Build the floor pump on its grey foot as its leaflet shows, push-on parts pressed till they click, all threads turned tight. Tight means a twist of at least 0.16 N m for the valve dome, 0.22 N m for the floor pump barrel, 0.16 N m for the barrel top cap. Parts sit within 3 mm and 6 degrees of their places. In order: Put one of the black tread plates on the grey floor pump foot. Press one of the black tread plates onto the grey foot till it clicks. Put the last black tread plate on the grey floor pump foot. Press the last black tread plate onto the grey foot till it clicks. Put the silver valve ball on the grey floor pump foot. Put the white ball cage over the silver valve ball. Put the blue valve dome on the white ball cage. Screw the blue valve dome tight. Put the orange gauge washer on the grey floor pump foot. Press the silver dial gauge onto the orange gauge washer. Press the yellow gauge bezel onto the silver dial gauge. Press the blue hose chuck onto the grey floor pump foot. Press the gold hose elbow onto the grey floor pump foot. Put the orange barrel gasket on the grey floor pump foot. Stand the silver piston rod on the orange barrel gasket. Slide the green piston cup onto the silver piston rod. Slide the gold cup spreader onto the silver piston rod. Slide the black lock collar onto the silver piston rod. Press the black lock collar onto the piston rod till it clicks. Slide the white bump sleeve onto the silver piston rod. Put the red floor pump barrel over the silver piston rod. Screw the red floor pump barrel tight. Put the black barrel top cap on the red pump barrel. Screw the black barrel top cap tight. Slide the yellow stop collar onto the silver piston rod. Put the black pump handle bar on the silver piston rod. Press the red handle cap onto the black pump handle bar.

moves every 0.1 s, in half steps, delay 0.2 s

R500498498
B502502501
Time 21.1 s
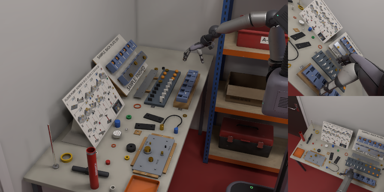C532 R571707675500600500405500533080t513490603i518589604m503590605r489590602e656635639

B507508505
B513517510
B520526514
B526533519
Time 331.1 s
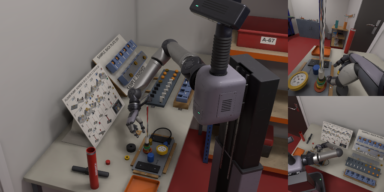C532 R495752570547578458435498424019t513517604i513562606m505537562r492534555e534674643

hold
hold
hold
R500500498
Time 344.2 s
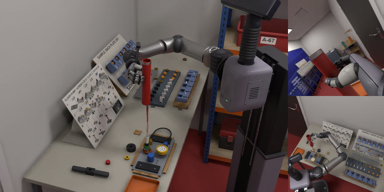C532 R501671565575505434433501425033t512512605i517557605m503558605r490558602e545672653

hold
hold
hold
R502500498
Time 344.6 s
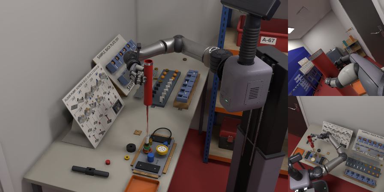C532 R503673567577505436436501423033t512512605i517557605m503558605r490558602e546673654

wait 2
R500500494
R500500492
R500502492
R502504494
R502512496
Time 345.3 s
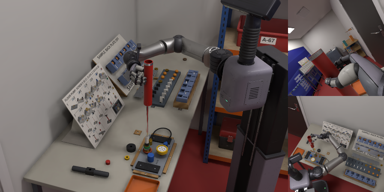C532 R503673567577505436436501423033t512512605i517557605m503558605r490558602e546673654

R502524498
R502542498
R502560498
R502582498
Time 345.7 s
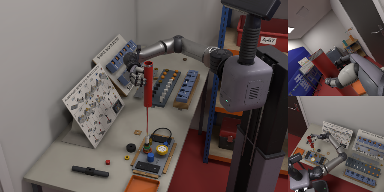C532 R503675567577505436436501423033t512512605i517557605m503558605r490558602e545673654

R502598500
R502612500
R502620498t501509499
R502622498
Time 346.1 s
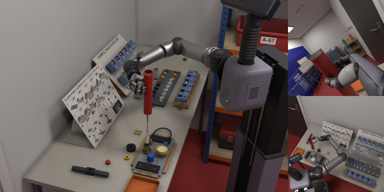C532 R503687567577505436436501423033t512512605i517557605m503558605r490558602e545676653

R502624498
R502622498e483548473
R502618498
R504606498
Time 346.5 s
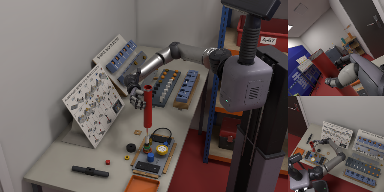C532 R502707567577505436436501423033t512512605i517557605m503558605r490558602e542681650

R504590498
R504568498
R502546498
R502528498
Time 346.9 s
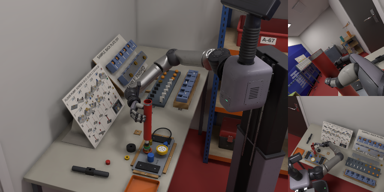C532 R503724567577505436436501423033t512512605i517557605m503558605r490558602e540689645

hold
hold
hold
hold
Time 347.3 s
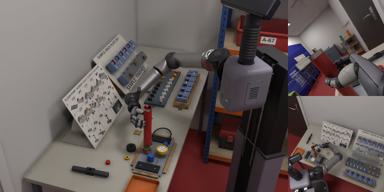C532 R503731567577505436436501423033t512512605i517557605m503558605r490558602e539692643

R500500496
R498500494
R498500494
R498498492
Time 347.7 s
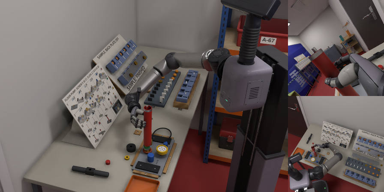C532 R503731566577505436436501423033t512512605i517557605m503558605r490558602e539692643

R498498494
R500500496
R500502498
R502506498
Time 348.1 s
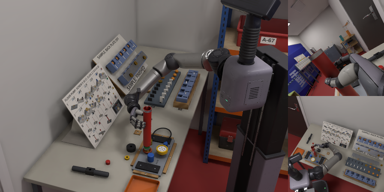C532 R502731566577505436436501423033t512512605i517557605m503558605r490558602e538692642

hold
hold
hold
hold
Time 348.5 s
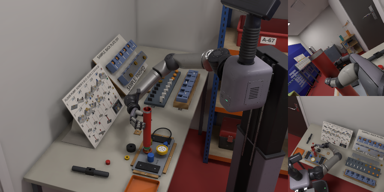C532 R502732566577505436436501423033t512512605i517557605m503558605r490558602e538693642

R502504500
R502508500
hold
R502504498
Ri501497499r499499500
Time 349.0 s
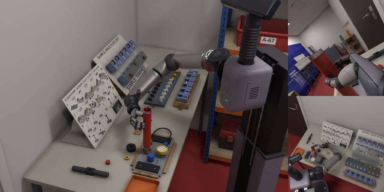C532 R502733566577505436436501423033t512512605i517557605m503558605r490558602e538693641

hold
hold
R502502500
R502506500
R504510500
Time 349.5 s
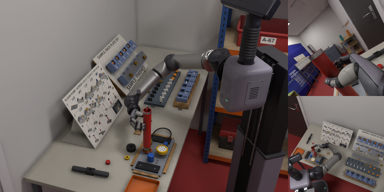C532 R502734566577505436436501423033t512512605i518558605m503558605r489559602e538693641

R504512502
R504510502
R504508502
R504506500
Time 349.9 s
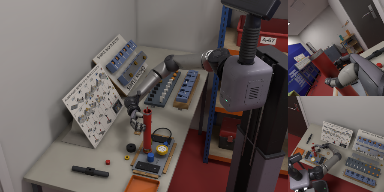C532 R502735566577505436436501423033t512512605i518558605m503558605r489559602e538694641

hold
hold
hold
hold
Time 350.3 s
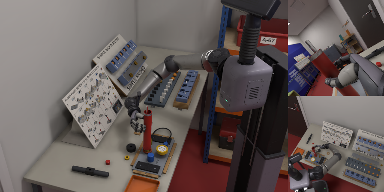C532 R503737566577505436436501423033t512512605i518558605m503558605r489559602e538695640

R504500500
R506500502
R506502502
R504502502
R502506500
R502510500
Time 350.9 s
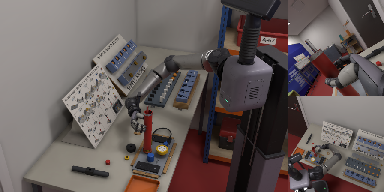C532 R503737567577505436436501423033t512512605i518558605m503558605r489559602e538695641

R502510498
hold
R502502498
hold
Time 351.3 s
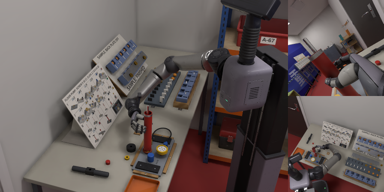C532 R503739567577505436436501423033t512512605i518558605m503558605r489559602e538695640

hold
hold
Rt501506500i500497500m500496499
Rt500502500i500499500m500499500r500499500
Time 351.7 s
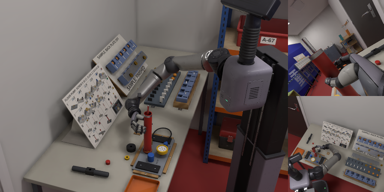C532 R503739567577505436436501423035t512511605i518559605m503559606r489559603e538696640

Rt500499500i500501500m500501500r500501500
R504500498t500498500i500502500m500502500r500503500
Rt500497500i500504500m500504500r500504500
Rt500496500i500505500m500505500r500506500
Rt500489500i500514500m500515500r500514500
Rt500493500i500513500r500513500
Rt500497500
Rr501503499
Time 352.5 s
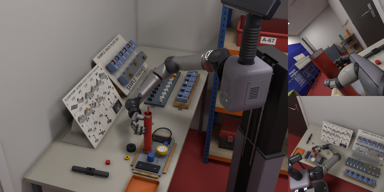C532 R503739567577505436436501423043t512508605i518564605m503564606r489565603e538696640

R496496502
R479492517
R462486530500500502500
R454480534500498504500
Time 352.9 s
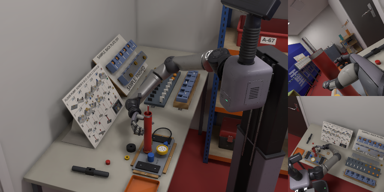C532 R503739567577505436436501423060t512503605i518575605m503576606r490576602e538696640

R455476526502494506500
R465474510503484514500
R478474499503476520500
R488480493503480518500
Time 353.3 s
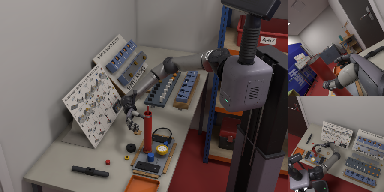C532 R497737572577507437437500422060t512503605i518575605m503576606r490576602e536695637

hold
hold
hold
hold
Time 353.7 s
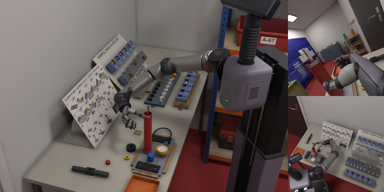C532 R494734572582515445445496416060t512503605i518575605m503576606r490576602e532694632

hold
Ri500501500
Rt500496500i500505501m501503500r500493499
Rt500492500i501510500m501507500r500476492
Rt501489499i502510499m502511500r501462473
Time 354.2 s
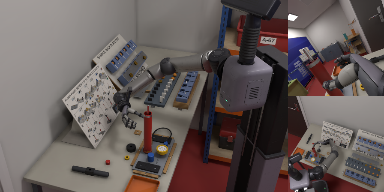C532 R494734572583515446446496416060t512503605i518575605m503576606r490576602e532694632

Rt501491498i502508498m502511499r502467461
Rr502483464
Rt500497499r501496480
Rm500501500r500500493
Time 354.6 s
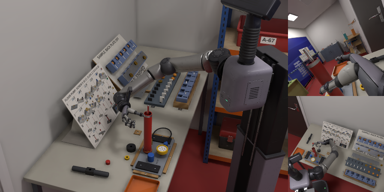C532 R494734572583515446446496416080t513492604i520588605m505588605r491535569e532694632

Rt500501501i500499501m500498501r500500498
R502490498502494508500t500515501i500487501m500490500
R502474498503486520500t500516501i500484501m500488500r500500499
R502460496504478532500t500511501i500487500m500489500
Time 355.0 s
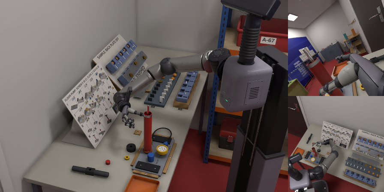C532 R494734572583515446446496416080t513490603i520588604m505588605r492534556e532694632

R502454496506472538500t500505500i500496500m500495500
R502450494506470540500t500501499i500498500m500495500
R502450494506470540500t500501498m500495500e492466500
R504450494506470540500t500496500i500497500m500497500
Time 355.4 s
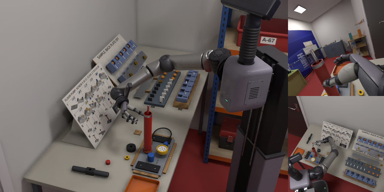C532 R494729572585530456457490410056t513505606i520573605m505576605r492534556e530690632

R504450496506472540500t500503500i500495500m500495499r500500498
R504450496506472540500t500501500i500499500m500499500r500501500
R504448494506472540500t500506500i500499500m500498500r500500499
R504450494506470540500t500500499i500502500m500502500r500500501
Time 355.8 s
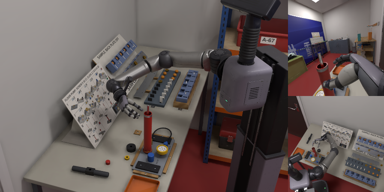C532 R494722572582550471475486404052t512505605i520569605m505570605r492534555e528684632

R506450494506470540500t500500499i499500500m500499500
R506450494506470540500i500502500m500501500
R506450494506470540500
R506450494506470540500
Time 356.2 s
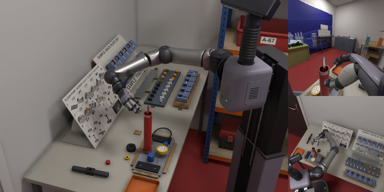C532 R494715572572568485494485401051t513507604i520570605m505571605r492534555e528678632

R506450494506472540500
R508452494506472540500
R510454495506472542500
R512460495506470540500
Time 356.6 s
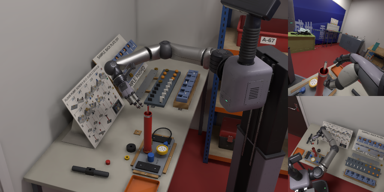C532 R494708571558581497511488401052t513507604i520572605m505571605r492534555e527671632

R516466493504470540500
R523474491500470540500e511484517
R529482490494470538500e515492523
R535490488488470537500e518498529
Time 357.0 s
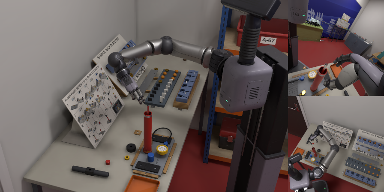C532 R495702571536593508530497405052t513507604i520572605m505571605r492534555e528666633

R539498486484470535500e520500531
R541504486484468535500e520506531
R539510486484470533500
R533520488486476527500
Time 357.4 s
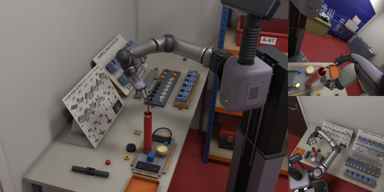C532 R500701569515599506546499411052t513507604i520572605m505571605r492534555e531665637

R523532491
R512532495496492508500
R506524496
hold
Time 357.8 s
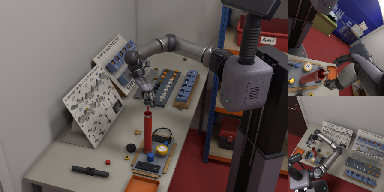C532 R504704568500600501557500418052t513507604i520572605m505571605r492534555e534666642

hold
hold
R502500498
hold
hold
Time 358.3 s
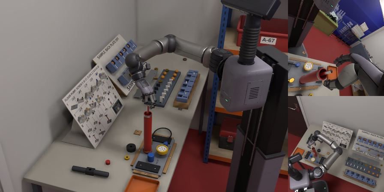C532 R504707567500600500558500418052t513507604i520572605m505571605r492534555e534667642

R502518498t500502500i500499500
R504538498t500507500i500497500m500498500r500500499
R504558498t500502500i500498500r500500501
R502564498r500500501
R502566500
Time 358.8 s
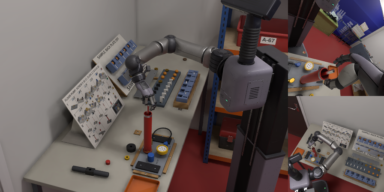C532 R504710567500600500558500418047t513510604i520570605m505570605r492534555e534668642

R502558500
R502542498r500500499
R502522498
hold
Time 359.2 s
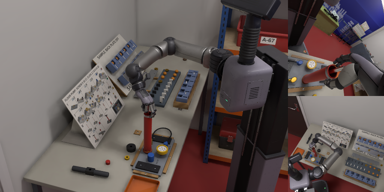C532 R504719567500600500558500418047t513509604i520570605m505569605r492534556e534671642

hold
hold
Rt500505500i500496500m500496500
Ri500495500m500495500
Rt500505500i500495500m500495500
